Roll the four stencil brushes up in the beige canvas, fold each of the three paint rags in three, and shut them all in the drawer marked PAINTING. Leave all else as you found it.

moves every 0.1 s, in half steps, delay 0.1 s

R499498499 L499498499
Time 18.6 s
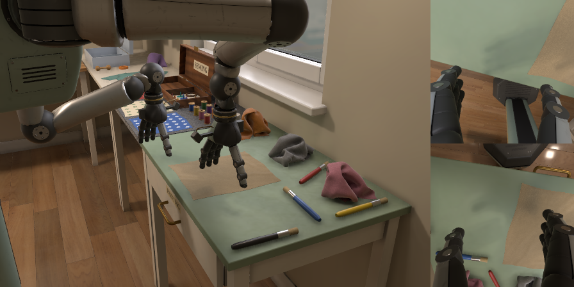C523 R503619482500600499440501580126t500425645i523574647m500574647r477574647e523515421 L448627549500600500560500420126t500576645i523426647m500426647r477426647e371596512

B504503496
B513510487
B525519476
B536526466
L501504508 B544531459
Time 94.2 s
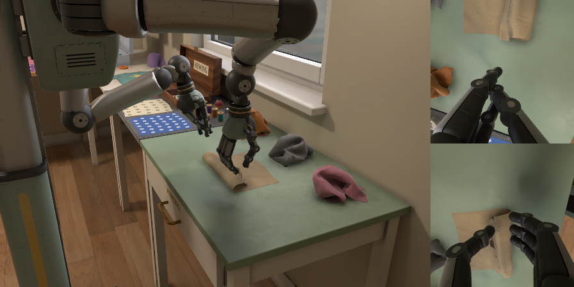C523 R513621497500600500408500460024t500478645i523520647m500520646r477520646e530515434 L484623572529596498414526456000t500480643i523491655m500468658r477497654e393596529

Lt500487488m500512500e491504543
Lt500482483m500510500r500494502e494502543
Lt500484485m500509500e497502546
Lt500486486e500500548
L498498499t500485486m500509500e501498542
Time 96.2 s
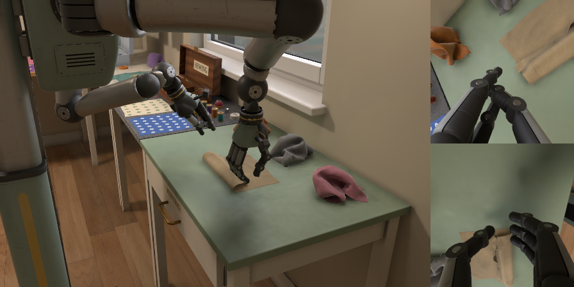C523 R519621482499600501408500460024t500478645i523520647m500520646r477520646e529513419 L488617560553583518478534408000t500477638i523491655m500467657r477496655e381595552

R506498481 L503494479492468486500t500490490e504510396
R505496480 L501494478488470484500t500493493e475500410
R506498481 L503494479484474479500t500492492e456492452
R507500483498500499500 L505496480481478477500t500494494m500510500e449492469
R506498485 L505494482481478477500t500493493e455490474
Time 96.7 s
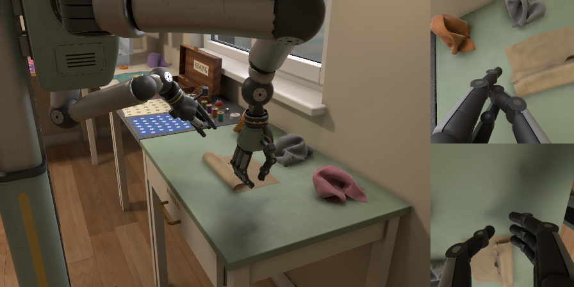C523 R522621477499600501408500460024t500478645i523520647m500520646r477520646e528513413 L489616554559576526510525404000t500476637i523491655m500468656r477496655e379595538

R506498485 L505494480481476477500t500491492
R505498482 L506496478481476477500
R505498482 L507496476479478476500t500493493m500511500
R504498484 L506496478481478477500t500491492m500510500
R505498487 L503498479481476477500
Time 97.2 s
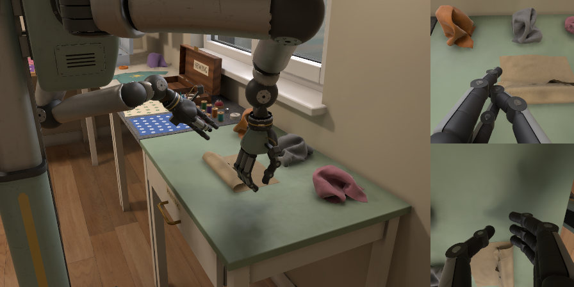C523 R524621472500600500408500460024t500478645i523520647m500520646r477520646e527512409 L492615549569568526534502406000t500477637i523491655m500467657r477496655e369593532

R506498485 L506498478481476477500t500492493m500510499
R506498485 L506498478481478477500t500491492
R505498487 L506498478481476477500
R502498488 L505498480481476477500t500493494m500511499
R502498488 L505498480481478477500t500492492
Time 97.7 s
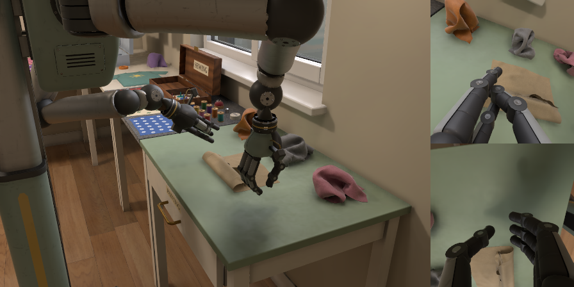C523 R526621468500600500408500460024t500478645i523520647m500520646r477520646e525512405 L494614543575558531552477418000t500477637i523491655m500468657r477496655e365590525

R503498490 L505498480481478477500t500493494m500509500
R502498492 L505500480479478476500t500492492m500510500
R501500494 L504500481477482476500t500489490m500511499e493496496
R501498494 L503500483475488475500t500492493m500511499
L503500483474490474500t500491492m500510499
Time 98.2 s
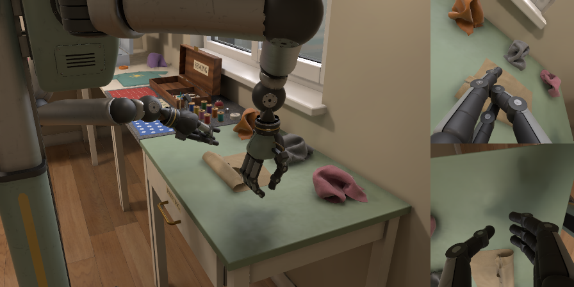C523 R527621465500600500408500460024t500478645i523520647m500520646r477520646e524512403 L496614537580548536558450436000t500477637i523491655m500467657r477496655e363588520

R498498499 L503502483474488476500t500492493m500511499
R498498499 L503502483474488476500t500493494m500510499
L505502482475488475500t500492493
L504502484474490474500t500491492
L502502485473490475500t500493493
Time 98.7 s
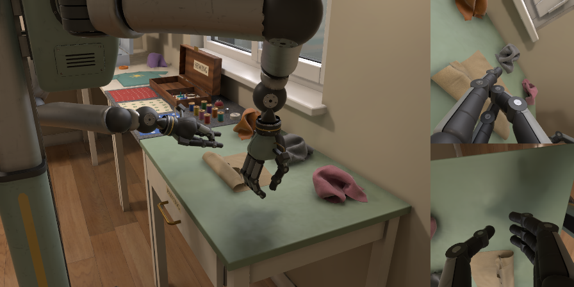C523 R527621465500600500408500460024t500478645i523520647m500520646r477520646e524512402 L498614532586536535549424457000t500476637i523491655m500468656r477496655e361587519

L502504485474488476500t500492492m500510500
L503504483475488475500t500492493
L504502484475488475500t500490491
L504502484475488475500t500493494m500512499
L503502483474488476500t500492493e512500484
